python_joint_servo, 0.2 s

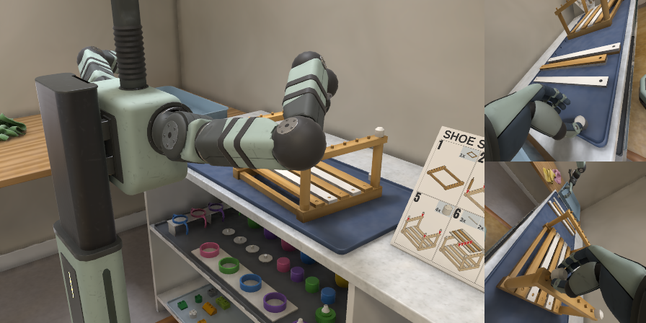R joints 160 81 52 129 63 -31 -100, 375 -249 218, 19 0 -98, 34 94 6, 17, tips 13 24 104, 17 54 106, 3 52 105, -11 47 102. L joints 148 74 6 62 52 -62 -125, 379 547 66, -16 -22 -96, -81 59 0, 38, tips 13 -14 104, 18 -65 105, 3 -65 105, -10 -65 102. Torso joints 676. Base. Camera -428 -1072 634, 55 75 -38, 80 -60 -2
right.servo_j([2.797, 1.414, 0.912, 2.251, 1.099, -0.547, -1.739])
right.gripper.move(0.017)
right.move_thumb(0.013, 0.024, 0.104)
right.move_index(0.017, 0.054, 0.106)
right.move_middle(0.003, 0.052, 0.105)
right.move_ring(-0.011, 0.047, 0.102)
left.servo_j([2.591, 1.298, 0.102, 1.074, 0.907, -1.074, -2.187])
left.gripper.move(0.038)
left.move_thumb(0.013, -0.014, 0.104)
left.move_index(0.018, -0.065, 0.105)
left.move_middle(0.003, -0.065, 0.105)
left.move_ring(-0.010, -0.065, 0.102)
torso.move(0.676)
base.move(0.000, 0.000, 0.000)

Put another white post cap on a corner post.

right.servo_j([2.792, 1.436, 0.939, 2.258, 1.138, -0.558, -1.748])
right.gripper.move(0.002)
right.move_thumb(0.014, 0.034, 0.101)
right.move_index(0.018, 0.046, 0.104)
right.move_middle(0.003, 0.050, 0.104)
right.move_ring(-0.011, 0.048, 0.102)
